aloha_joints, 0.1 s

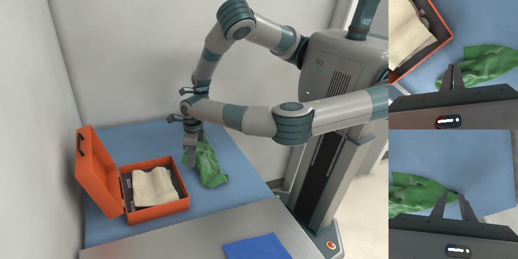R joints 117 -13 145 126 94 37 121, 454 -360 47, -1 1 -100, -67 -74 0, 38. L joints 86 -9 -102 65 -89 78 -144, 612 -168 49, 0 0 -100, -62 -78 0, 4. Torso joints 751. Base. Camera 1009 497 749, -43 -70 -57, -86 51 2
[1.501, -0.154, -1.780, 1.137, -1.551, 1.357, -2.516, 0.03, 2.034, -0.229, 2.538, 2.200, 1.647, 0.640, 2.103, 0.29, 0.751, 0.000, 0.000, 0.000]

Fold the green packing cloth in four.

[1.501, -0.154, -1.780, 1.138, -1.551, 1.357, -2.516, 0.05, 1.992, -0.217, 2.544, 2.188, 1.710, 0.637, 2.051, 0.29, 0.751, 0.000, 0.000, 0.000]
